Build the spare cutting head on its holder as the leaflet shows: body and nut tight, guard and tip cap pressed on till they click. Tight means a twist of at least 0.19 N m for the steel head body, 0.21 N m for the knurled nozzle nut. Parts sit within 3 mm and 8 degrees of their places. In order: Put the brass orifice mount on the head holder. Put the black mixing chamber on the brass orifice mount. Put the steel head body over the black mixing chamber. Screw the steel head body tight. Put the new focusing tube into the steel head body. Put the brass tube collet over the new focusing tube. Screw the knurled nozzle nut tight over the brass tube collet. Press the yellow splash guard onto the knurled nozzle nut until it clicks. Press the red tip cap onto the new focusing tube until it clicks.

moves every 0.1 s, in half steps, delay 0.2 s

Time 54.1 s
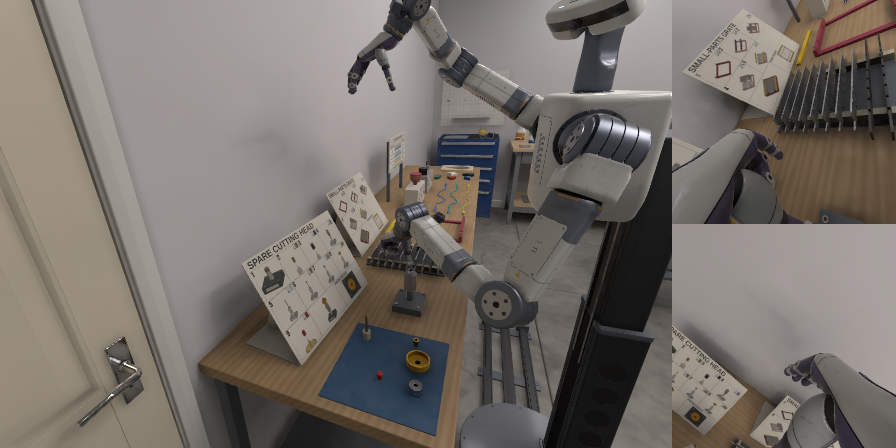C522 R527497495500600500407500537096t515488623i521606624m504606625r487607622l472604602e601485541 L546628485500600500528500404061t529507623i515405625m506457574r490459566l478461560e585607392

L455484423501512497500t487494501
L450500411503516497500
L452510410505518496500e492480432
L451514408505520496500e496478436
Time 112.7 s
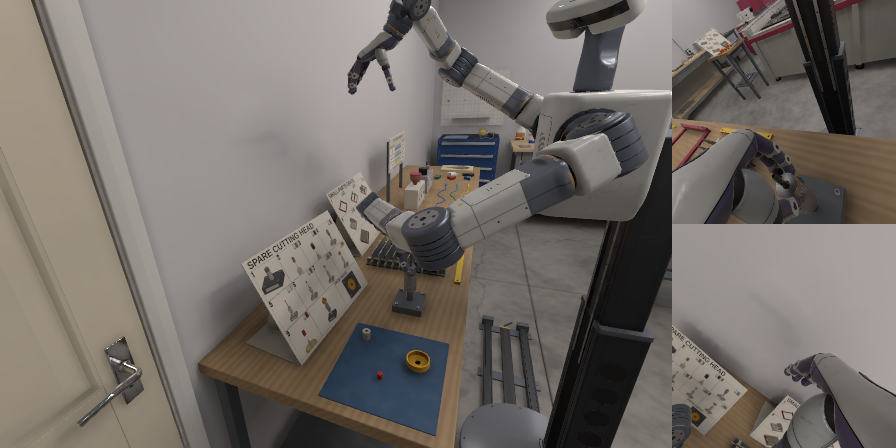C522 R527497495500600500407500537096t515488623i521606624m504606625r487607622l472604602e601484541 L552624466505599484404500473021t516473624i524438625m507436625r490457556l478458551e545567392

L503498503500566500500
L503498503500566500500e490468552
L503498503500558500500e488456547
L503498501498534501500
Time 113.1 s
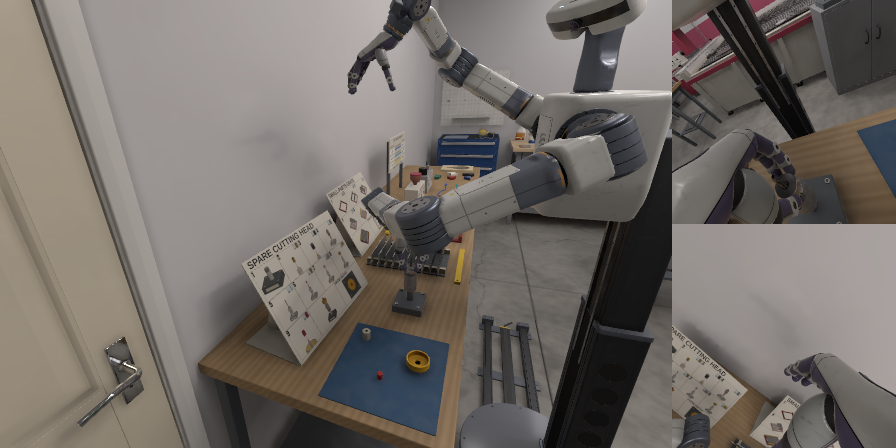C522 R526497495500600500407500537096t515488623i521606624m504606625r487607622l472604602e601485541 L552624465496599483402500520021t516473624i524438625m505437625r490457556l478458551e544564404

L503498501498512501500
hold
Lt499467486m501515493
Lt499477493i498511496m501510496
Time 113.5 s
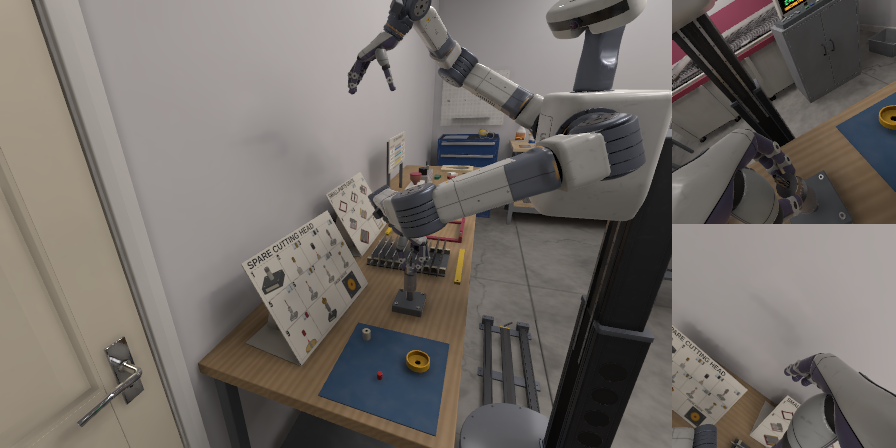C522 R527497495500600500407500537096t515488623i521606624m504606625r487607622l472604602e601484541 L552624466492598484408500540021t517473624i524438625m505438625r490457556l478458551e542559410

L501498502500498500500t500495499i499503499m500503499
L500498500500496500500t500502500i500499500m499499500
L500498500500492500500t500503500i500497500m499497500
L500500500500480500500t499506500i500493500m499493500r500500501l500500501
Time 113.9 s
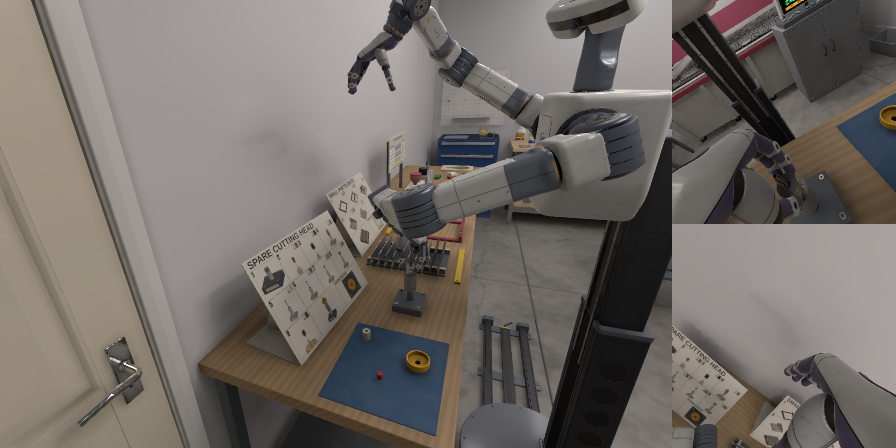C522 R527497495500600500407500537096t515488623i521606624m504606625r487607622l472604602e601484541 L552624466493598484408500539023t517475625i524437625m505437625r490457556l478458551e542559410

L498500501500450500500t499508500i500488500m500489500r500502504l501502503e497504464
L498502501500420500500t498505500i499491500m501491500r500501503l501502505
L496500500500402500500t499502500r500502506l500501503
L495500498502392499500t499499500m501499500l500500502e507512401
